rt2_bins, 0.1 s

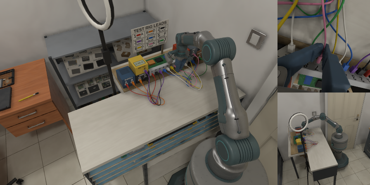R 668 -176 53, 3 1 -100, -4 100 1, 4. Base. Camera -95 472 873, 63 -27 -73, -45 -89 -6

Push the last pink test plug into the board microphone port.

0 128 128 128 128 128 128 255 128 128 128
